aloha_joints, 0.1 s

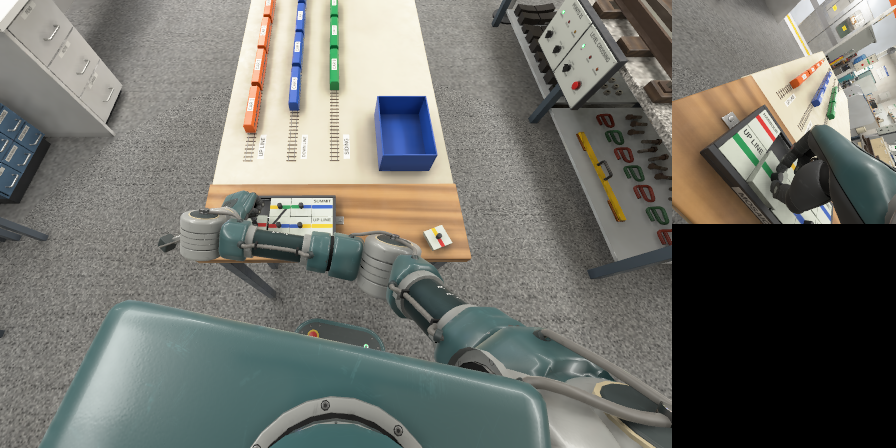R joints 36 -16 -89 84 -5 -98 62, 350 268 59, 11 -25 -96, 93 36 1, 3, tips 15 32 124, 17 56 126, 6 44 71, -10 40 63, -21 39 57. Torso joints 758. Base. Head 11 66. Camera 111 12 676, 40 8 -91, 19 -98 0
[0.625, -0.272, -1.548, 1.470, -0.090, -1.718, 1.082, 0.03, 0.015, 0.032, 0.124, 0.017, 0.056, 0.126, 0.006, 0.044, 0.071, -0.010, 0.040, 0.063, -0.021, 0.039, 0.057, 0.758, 0.000, 0.000, 0.000, 0.189, 1.151]

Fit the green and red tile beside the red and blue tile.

[0.621, -0.266, -1.542, 1.467, -0.083, -1.704, 1.082, 0.00, 0.016, 0.035, 0.123, 0.017, 0.053, 0.124, 0.006, 0.044, 0.072, -0.010, 0.040, 0.064, -0.021, 0.039, 0.058, 0.758, 0.000, 0.000, 0.000, 0.189, 1.151]
